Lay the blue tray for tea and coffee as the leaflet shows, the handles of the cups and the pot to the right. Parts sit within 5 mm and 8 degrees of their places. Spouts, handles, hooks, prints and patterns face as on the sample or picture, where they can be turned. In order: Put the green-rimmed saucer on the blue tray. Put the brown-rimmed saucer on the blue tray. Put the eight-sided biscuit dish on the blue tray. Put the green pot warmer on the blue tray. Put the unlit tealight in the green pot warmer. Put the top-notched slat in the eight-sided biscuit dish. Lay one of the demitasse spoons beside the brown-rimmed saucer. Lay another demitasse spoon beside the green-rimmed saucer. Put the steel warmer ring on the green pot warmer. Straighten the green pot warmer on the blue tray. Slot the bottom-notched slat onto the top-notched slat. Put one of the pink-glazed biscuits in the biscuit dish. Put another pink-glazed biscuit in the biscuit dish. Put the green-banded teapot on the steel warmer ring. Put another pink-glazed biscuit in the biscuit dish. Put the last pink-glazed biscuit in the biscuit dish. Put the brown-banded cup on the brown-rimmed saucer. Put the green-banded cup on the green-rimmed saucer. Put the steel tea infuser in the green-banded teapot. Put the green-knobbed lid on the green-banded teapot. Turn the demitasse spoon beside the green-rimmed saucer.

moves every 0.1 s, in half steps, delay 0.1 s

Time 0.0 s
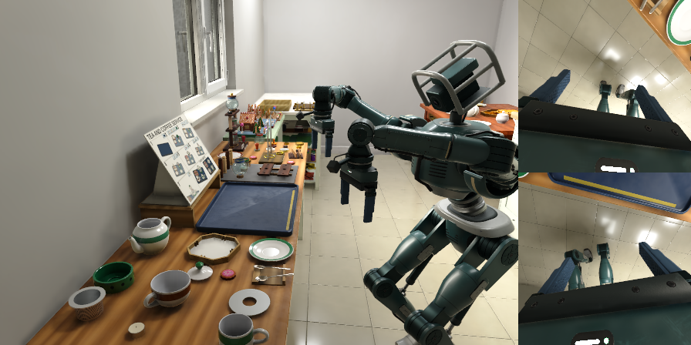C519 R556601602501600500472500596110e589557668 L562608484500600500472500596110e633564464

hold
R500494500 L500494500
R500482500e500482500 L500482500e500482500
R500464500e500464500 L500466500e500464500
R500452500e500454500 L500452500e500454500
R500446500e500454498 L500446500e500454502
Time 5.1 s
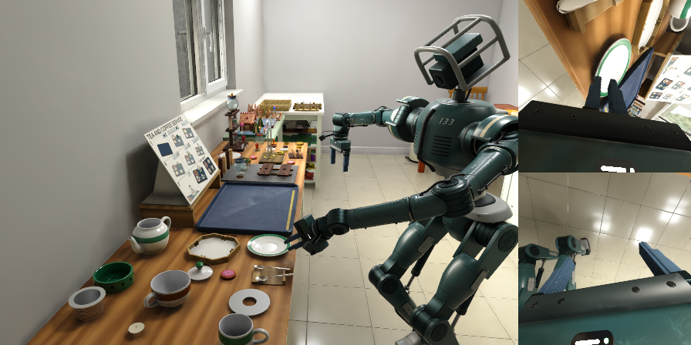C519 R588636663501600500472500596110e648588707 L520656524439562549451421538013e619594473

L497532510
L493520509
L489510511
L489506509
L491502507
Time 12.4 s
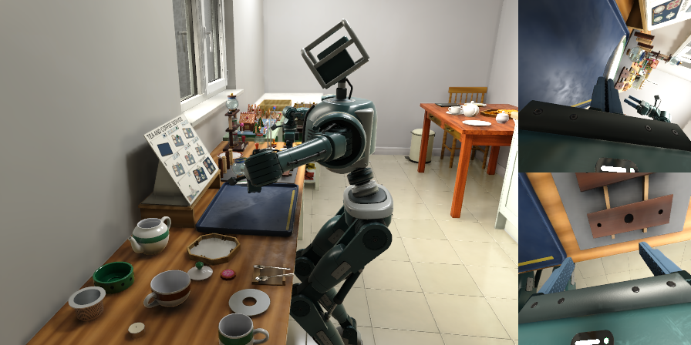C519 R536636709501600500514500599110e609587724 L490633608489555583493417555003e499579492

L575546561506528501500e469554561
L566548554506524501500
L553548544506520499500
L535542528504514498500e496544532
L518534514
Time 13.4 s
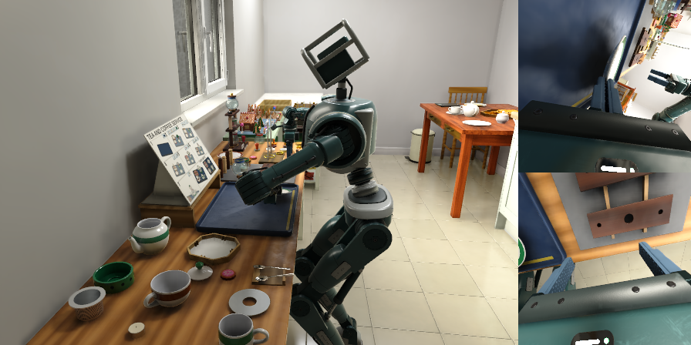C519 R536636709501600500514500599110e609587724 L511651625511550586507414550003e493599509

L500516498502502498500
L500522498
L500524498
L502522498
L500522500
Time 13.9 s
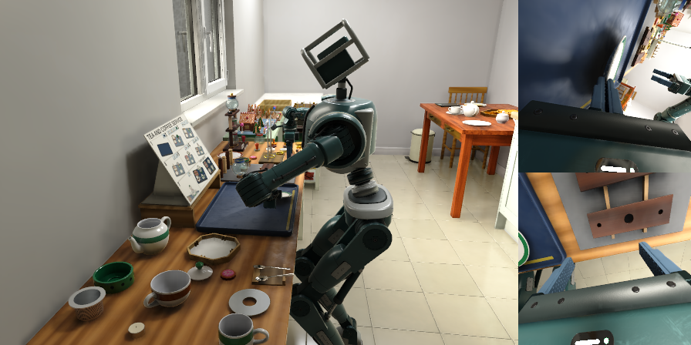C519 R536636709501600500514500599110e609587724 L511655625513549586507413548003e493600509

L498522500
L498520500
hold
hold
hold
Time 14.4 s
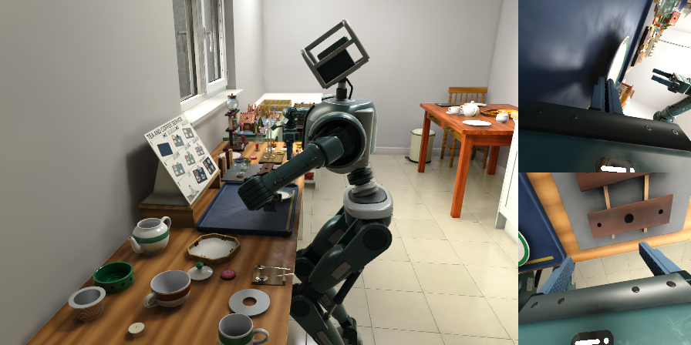C519 R536636709501600500514500599110e609587724 L511658625513546588507411546003e494603509

L498512498492500501515
hold
L500506500
hold
hold
hold
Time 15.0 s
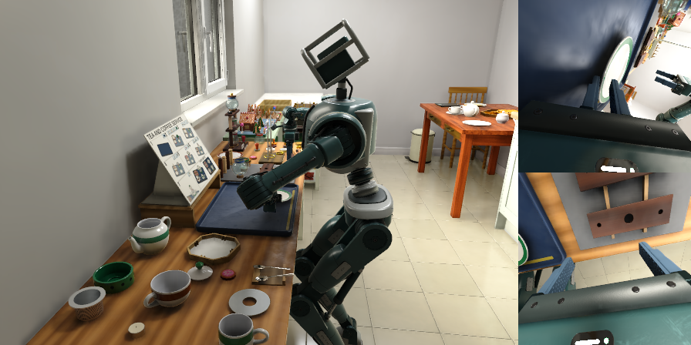C519 R536636709501600500514500599110e609587724 L511659625513549586507413549018e494602510

L500502500486500502500e493494509
L500504502471500505500
L500504502467500506500
L500502500469500505500
L501500494475500503500
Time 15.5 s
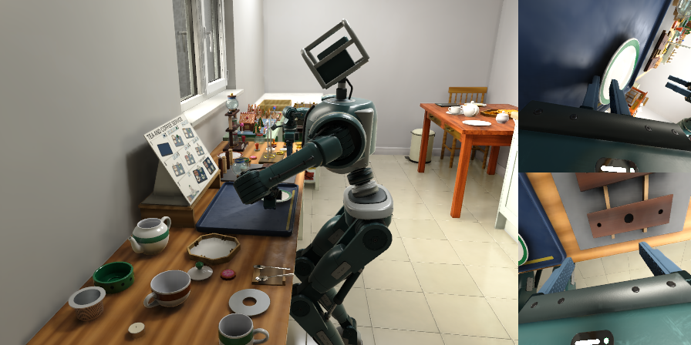C519 R536636709501600500514500599110e609587724 L511660625511563577509422562018e490599514

L499498490481500504500
L497490488488500503500
L497480488
L497466490e495466491
L499452492e495460491
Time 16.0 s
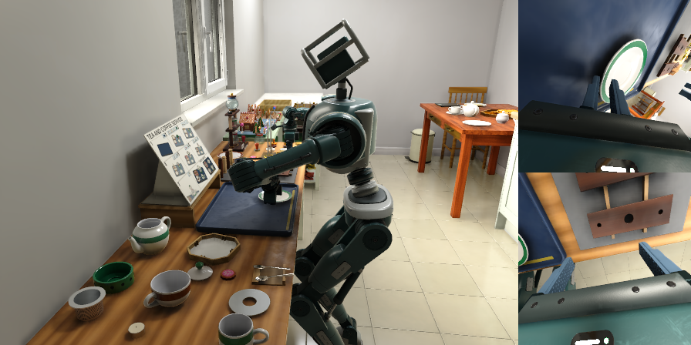C519 R536636709501600500514500599110e609587724 L511657623510574566511433573018e487592518

L500448496e494458495
L500454498
L500472500
L500490502
hold
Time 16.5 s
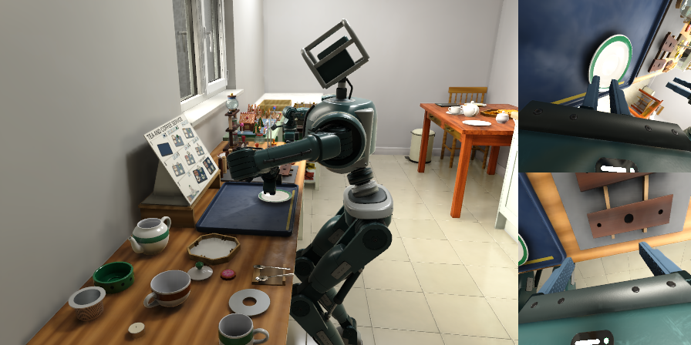C519 R536636709501600500514500599110e609587724 L510646622510574566511433573018e486583516

hold
hold
B500498499
B500496498
L500500500 B501492496
B501488494
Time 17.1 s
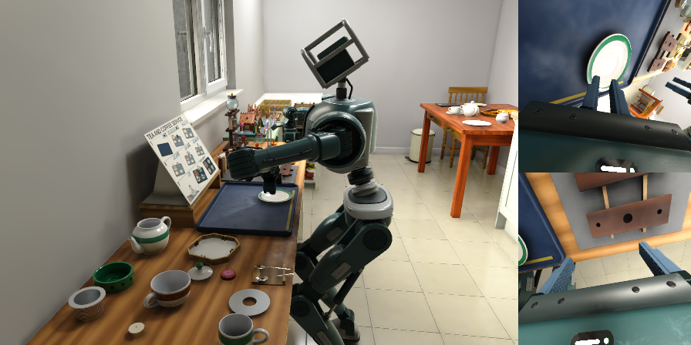C519 R536636710501600500515500599110e609587724 L511646623510574566511433573018e485583518

B502485493
B502482492
B502479490
B502477488
B503474487
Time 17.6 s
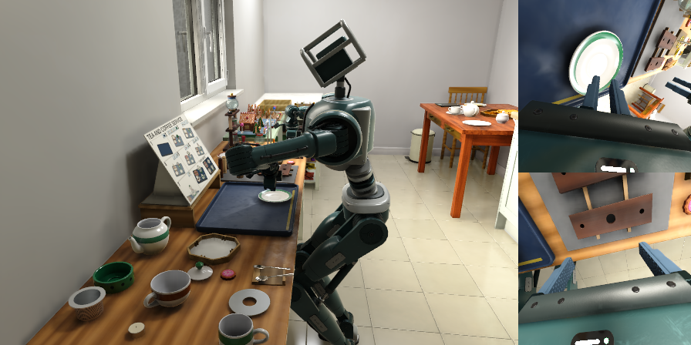C519 R540636719501600500517500598110e613587732 L512646633512574566513433573018e484583529

B504471486
B504469485
B503467484
B503466483
B504464482
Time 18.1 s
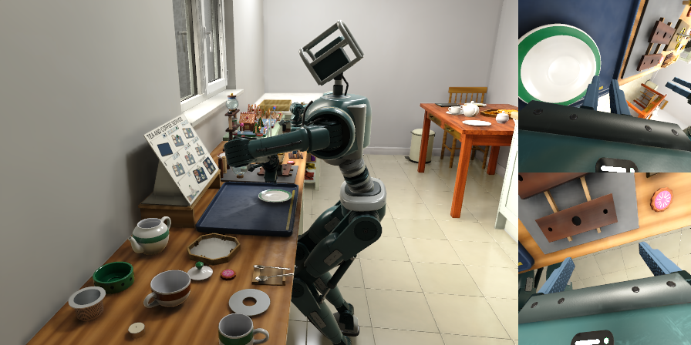C519 R547636737501600500523500597110e621587746 L515646653516574565517433572018e481583550

B504463481
B504461481
B504461481
B504460481
B504460480
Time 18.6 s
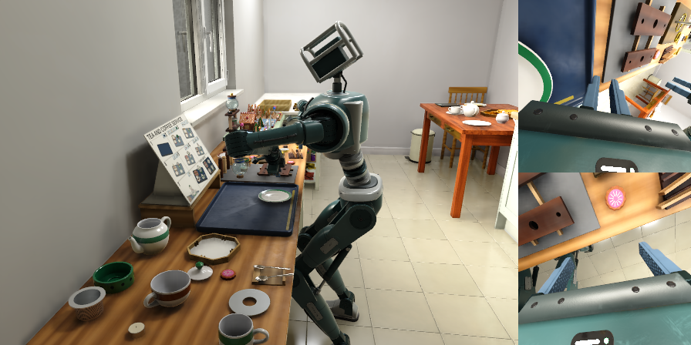C519 R559636760500600499529500596110e633587763 L520646678520574564522433571018e479583577

B504461480
B504462481
B504462482
B504463482
B504464482
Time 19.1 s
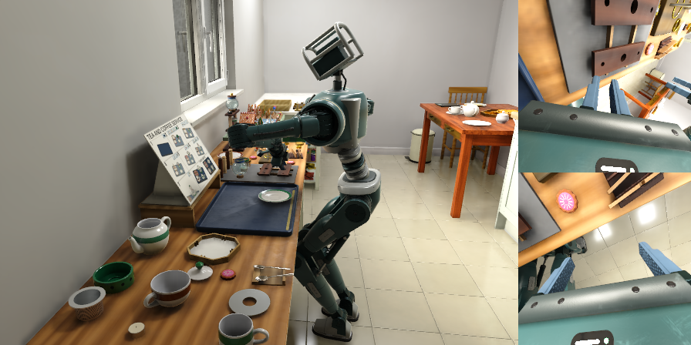C519 R572636782500600499536500593110e646587780 L527646703525574562527433569018e479583606

B504466483
B504468484
B503470485
B503472486
B503474488
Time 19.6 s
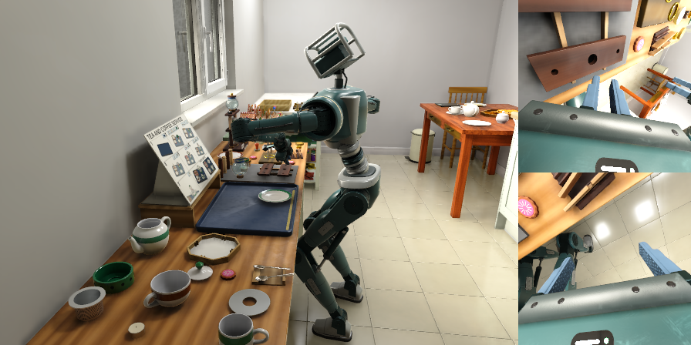C519 R584636800500600499542500591110e658587793 L535646724529574561531433567018e481583630

B503477489
B502480490
B502484492
B501487494
B501490495
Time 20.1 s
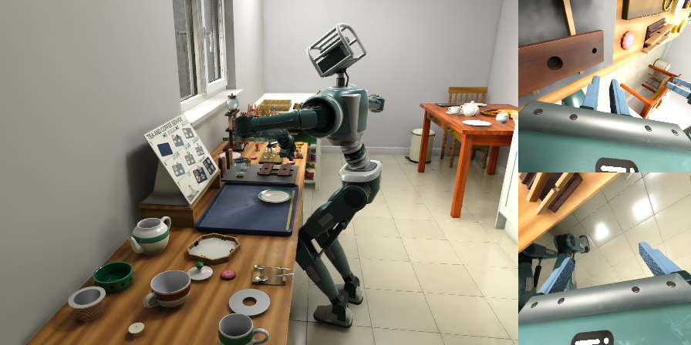C519 R593636812500600499546500589110e667587802 L541646738531574559534433566018e483583646

B501492496
hold
hold
hold
hold
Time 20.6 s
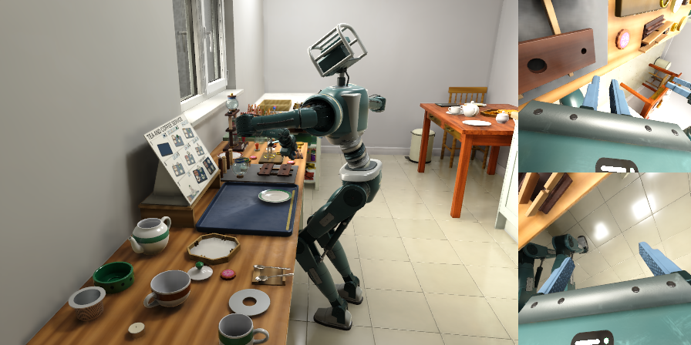C519 R596636815500600499547500588110e669587804 L543646742532574559535433565018e484583651

hold
L461476504502488500495
L423450507502476498500
L404444513504470498500
L401452519504468498500
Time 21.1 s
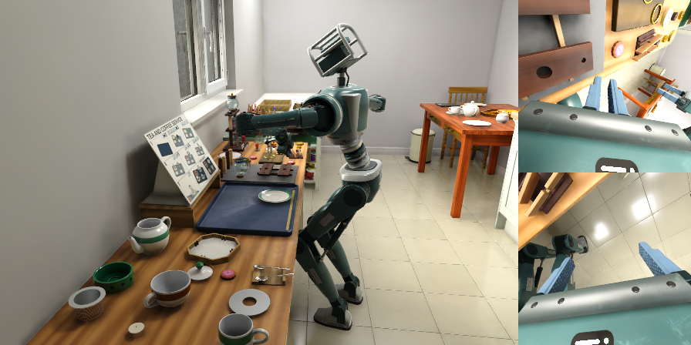C519 R596636815500600499547500588110e669587804 L534641742527573562529432568013e483579646

L401456523504466498500e501474474
L402454529504464498500e501474488
L403452535506464499500
L405452541506464501500
L410454546504464500500
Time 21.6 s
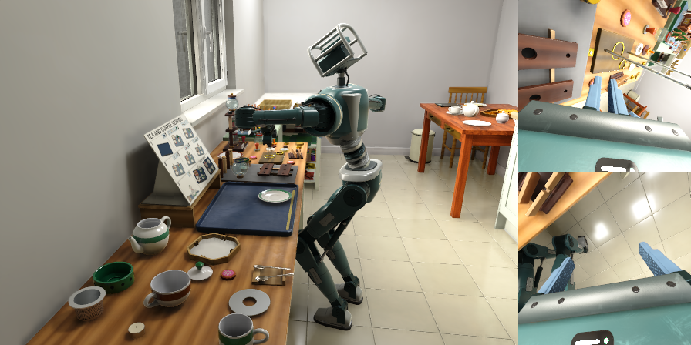C519 R596636815500600499547500588110e669587804 L508628749507570571506429570013e484572640

L417454553504462500500
L423452560506462501500e498486550
L426452566506464503500e499486558
L431452571506464503500e504484573
L437454575506464503500
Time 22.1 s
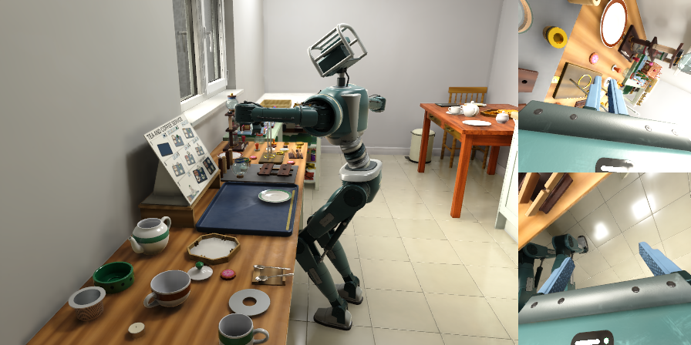C519 R596636815500600499547500588110e669587804 L486615763481567572483426565013e483569651

L442454580506464503500
L448458583504464502500
L457472580504466502500
L465492574504470504500
L475530562504478504500
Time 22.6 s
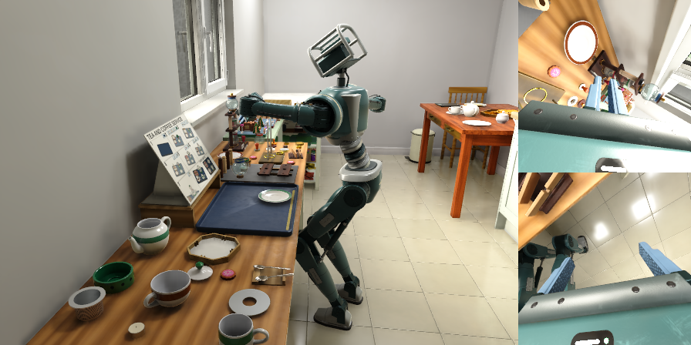C519 R596636815500600499547500588110e669588804 L470604784458564564464423553013e487566674

L483564544502486502500
L491592527500492502500
L496604514500496502500
L499608506
L500606504502498500500
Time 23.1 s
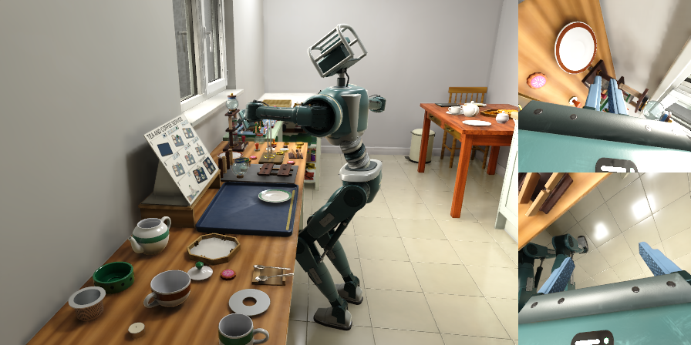C519 R596636815500600499547500588110e669588804 L466621795448562559459422547013e493576688

L500606504
L502602504500498500500e524554521
L500588504e524544519
L500568504
L500540500
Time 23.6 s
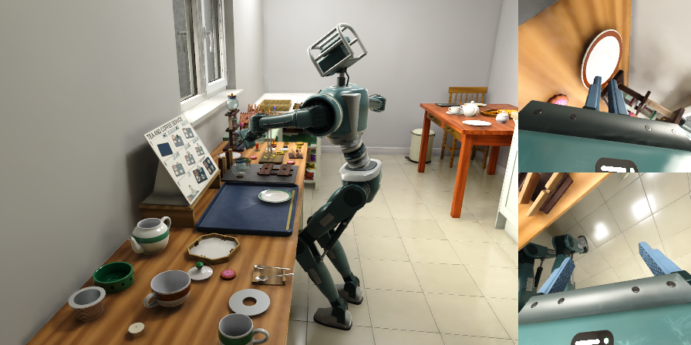C519 R595636815500600499547500588110e669587804 L466648796447562558458422546013e499591693

hold
hold
hold
L498520502
L498538502
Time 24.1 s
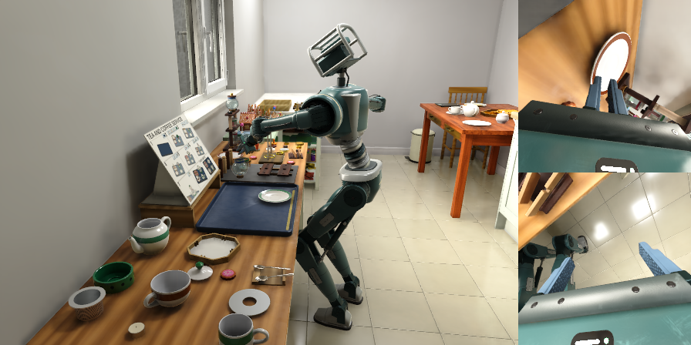C519 R596636815500600499547500588110e669587804 L465654796447562558458422545013e500594694

L500542504
L497530506
L493518507
L491510509
L493504511
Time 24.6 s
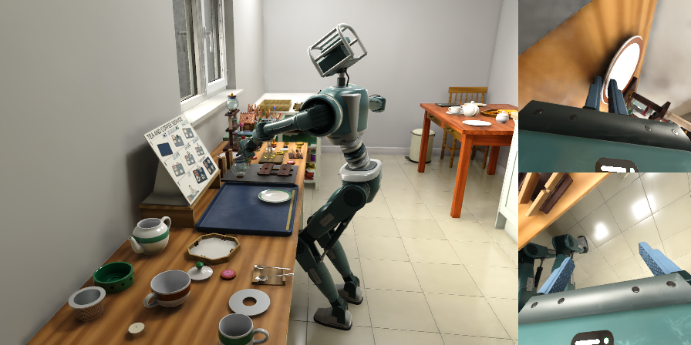C519 R596636815500600499547500588110e669587804 L464662798447562558458422546013e504599697

L493502509
hold
hold
hold
L498502502502500502487
hold
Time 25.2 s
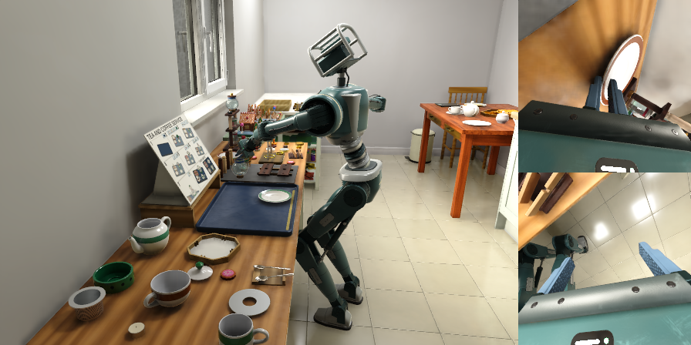C519 R596636815500600499547500588110e669587804 L463662799448562558458422546013e507600699

hold
hold
hold
L500504498498500498500
L500502498
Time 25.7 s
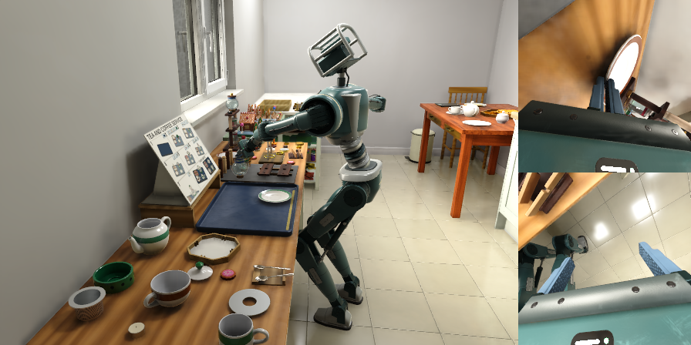C519 R596636815500600499547500588110e669587804 L463662799446561559459420545005e507600699

hold
hold
L500482498
L500460498
L500444500
L502440500
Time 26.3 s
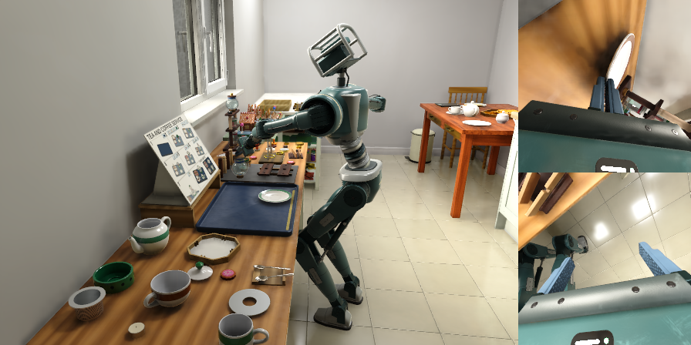C519 R596636815500600499547500588110e669587804 L463657799447561559459421545004e505598698

L500436500
L496428500
L491426491
L484428482
L472432467
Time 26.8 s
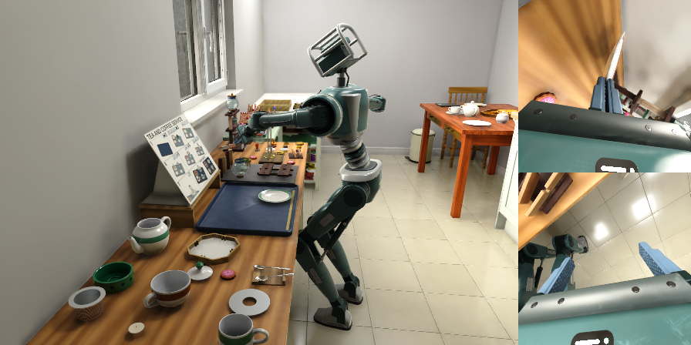C519 R596636815500600499547500588110e669587804 L462639798447562558458422546003e498587694

L463436453
L467440440
L478442431
L498442429e468458428
Re502492500 L520444434e476458433
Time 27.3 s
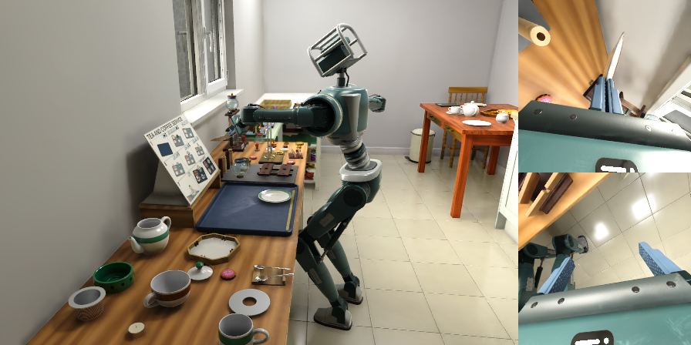C519 R595636815500600499547500588110e669587804 L455622782447562558458421545003e489577679

L541448442e483466440
Re500508500 L552452450e489470452
L553458462
L545468473
L526480487
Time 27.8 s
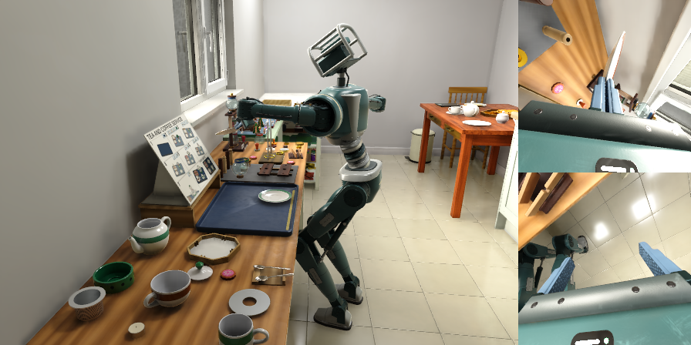C519 R596636815500600499547500588110e669587804 L467610769447562558458421546003e485568664

L510494497
hold
hold
hold
B499502499
B497505498
